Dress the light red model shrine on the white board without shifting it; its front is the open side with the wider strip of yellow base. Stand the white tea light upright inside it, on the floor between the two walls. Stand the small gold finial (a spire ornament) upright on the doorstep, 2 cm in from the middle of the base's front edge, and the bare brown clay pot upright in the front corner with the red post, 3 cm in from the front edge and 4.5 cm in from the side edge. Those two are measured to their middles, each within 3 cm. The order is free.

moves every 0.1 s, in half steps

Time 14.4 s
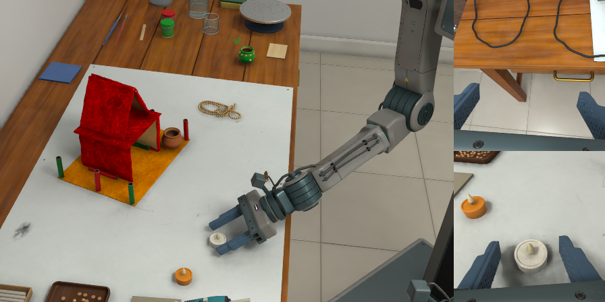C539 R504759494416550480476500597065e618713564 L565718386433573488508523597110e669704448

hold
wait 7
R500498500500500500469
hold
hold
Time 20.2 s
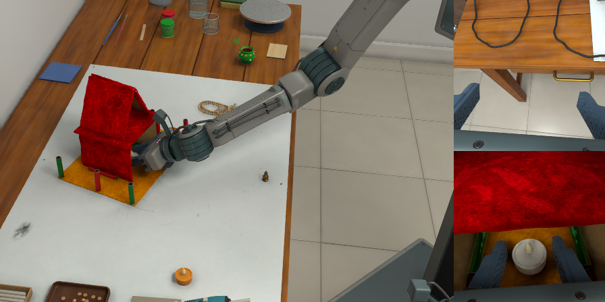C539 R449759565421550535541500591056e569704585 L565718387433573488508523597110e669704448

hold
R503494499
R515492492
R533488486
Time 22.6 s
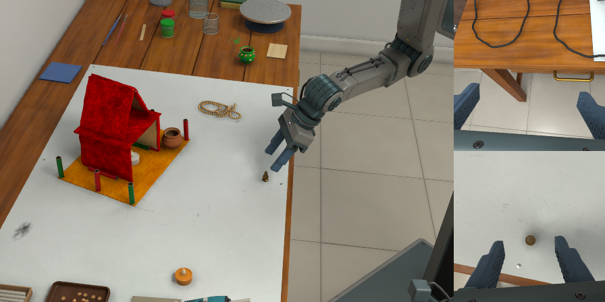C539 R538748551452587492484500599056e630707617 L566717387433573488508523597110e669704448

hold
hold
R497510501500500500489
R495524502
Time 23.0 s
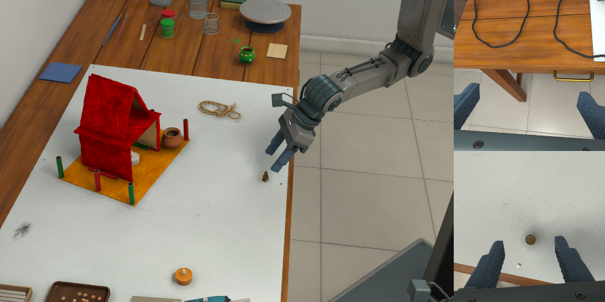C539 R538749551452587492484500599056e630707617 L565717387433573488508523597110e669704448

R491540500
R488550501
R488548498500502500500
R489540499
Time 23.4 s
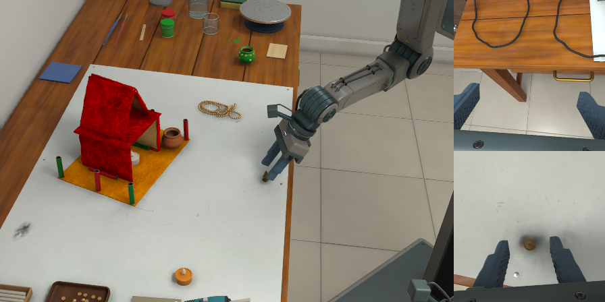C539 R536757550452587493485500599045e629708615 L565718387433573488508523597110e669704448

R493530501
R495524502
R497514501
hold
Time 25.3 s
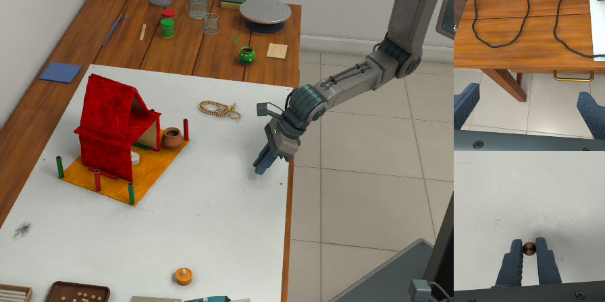C539 R528755551452588493485500599015e620708617 L566717387433573488508523597110e669704448

R378484512
R367488511502504501500
R364488509
R364490509500504500500
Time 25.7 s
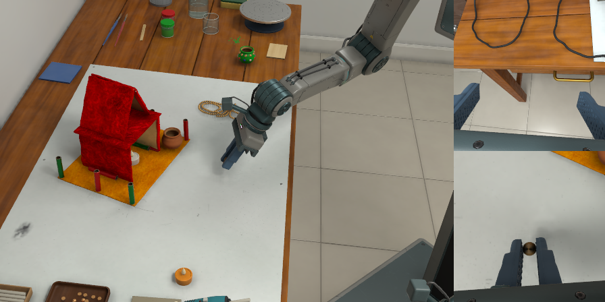C539 R507753553452588494487500599015e600707617 L565717387433573488508523597110e669704448

R364494509500504500500
R366500510
R374504510499504502500
R389506508
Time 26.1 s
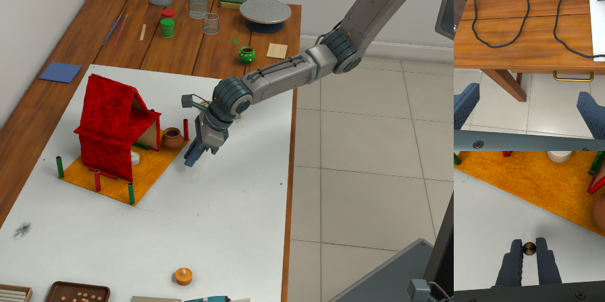C539 R484753554452588495489500599015e582704613 L565717387433573488508523597110e669704448

R415506507
R441504505
R467502503
hold
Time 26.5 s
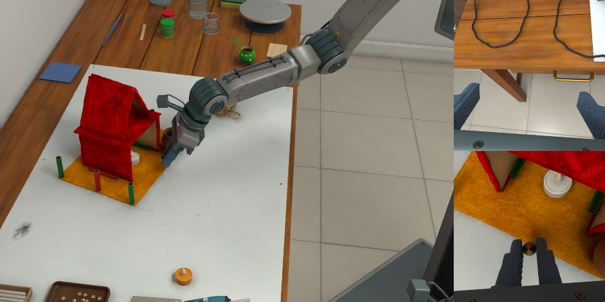C539 R472755555452588495490500599015e574702608 L565718387433573488508523597110e669704448

hold
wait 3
R503496499
R505496498
hold
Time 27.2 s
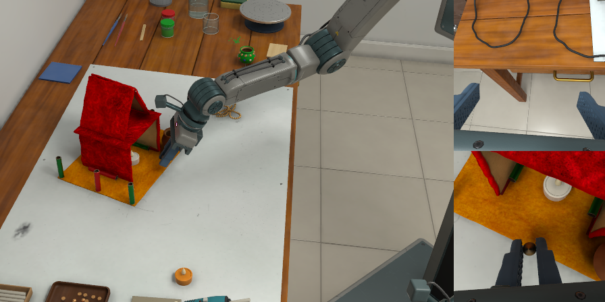C539 R471755555452587495490500599015e573702608 L565718387433573488508523597110e669704448

hold
hold
hold
R491502504
R485506508
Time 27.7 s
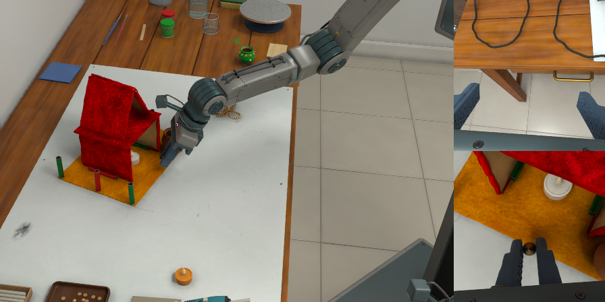C539 R471755555452587495490500599015e573702608 L565717387433573488508523597110e669704448

R478510511
R481512510
R484514509
R490514506
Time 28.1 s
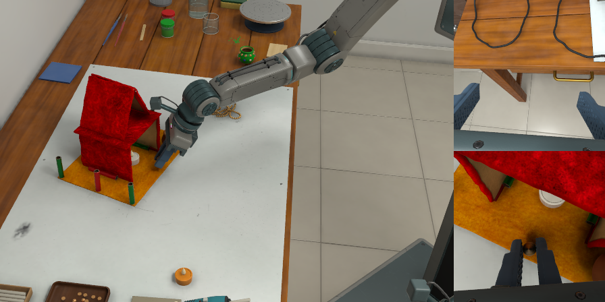C539 R468757556452587495490500599015e571701607 L565718387433573488508523597110e669704448

R495514504
R499512502
R500508500
hold
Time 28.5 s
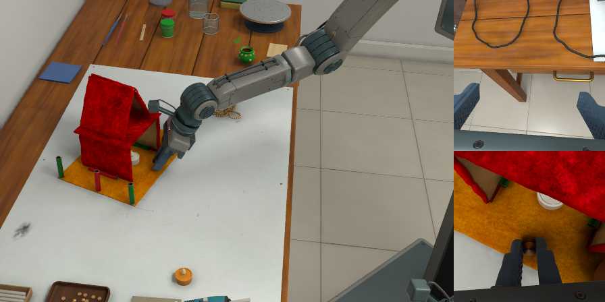C539 R467760557452587495490500599015e571701606 L565717387433573488508523597110e669704448

hold
hold
R503498499500500500531
hold
hold
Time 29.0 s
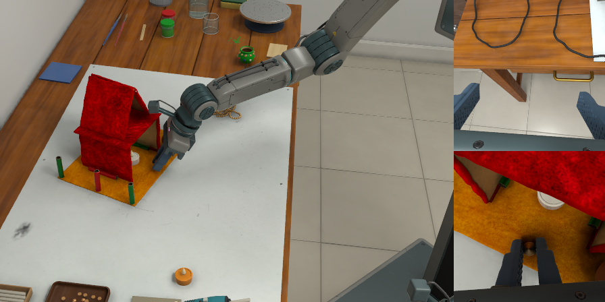C539 R467760557452587495490500599018e571701606 L565717387433573488508523597110e669704448

hold
R502496501
hold
R508490502
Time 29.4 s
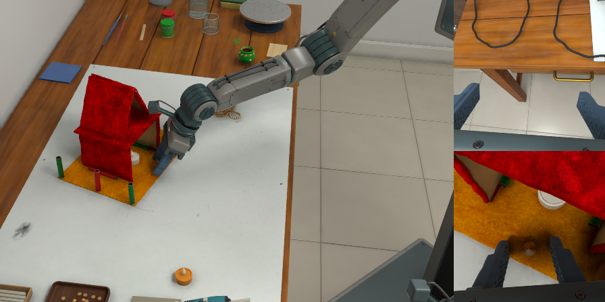C539 R467760557452587495490500599046e571702606 L565717387433573488508523597110e669704448

R518480501
R530464498
R541450495
R557438492
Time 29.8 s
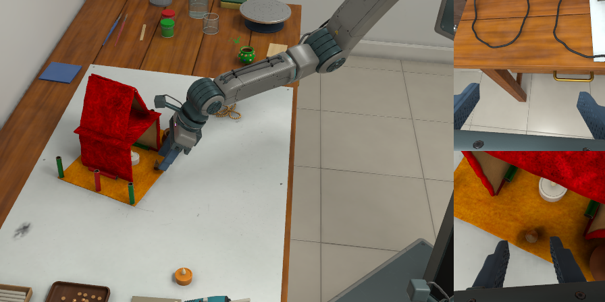C539 R472755556452587495490500599046e573702609 L565717387433573488508523597110e669704448

R570428488
R580418482
R587414478
R586416480
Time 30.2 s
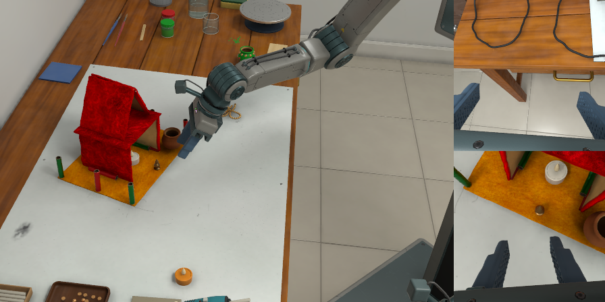C539 R485742553451587495490500599046e579702615 L565717387433573488508523597110e669704448

R578424481
R563438484
R548454487
R531470494
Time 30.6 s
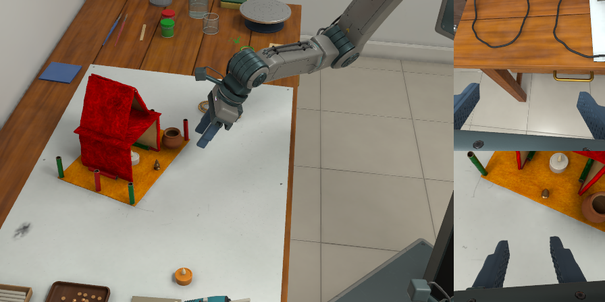C539 R495732551451587495490500599046e583703617 L565717387433573488508523597110e669704448

R517482498
hold
hold
hold
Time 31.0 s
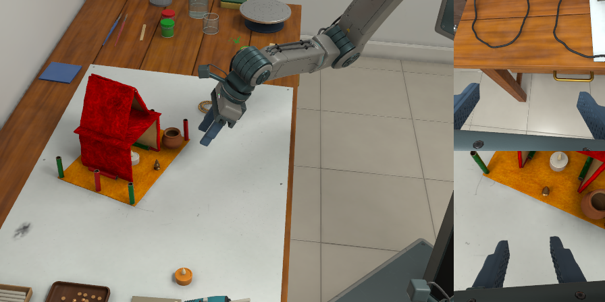C539 R496731550452587495490500599046e583703617 L565717387433573488508523597110e669704448

hold
hold
hold
hold
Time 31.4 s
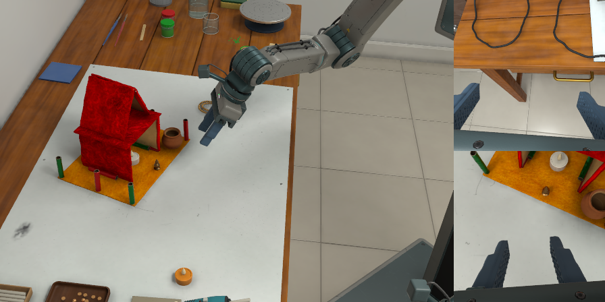C539 R496731550452587495490500599046e583703617 L565717387433573488508523597110e669704448

hold
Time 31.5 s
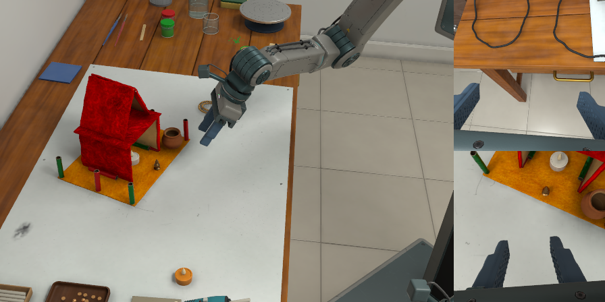C539 R496731550452587495490500599046e583703617 L565717387433573488508523597110e669704448

hold
hold
hold
hold
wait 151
done
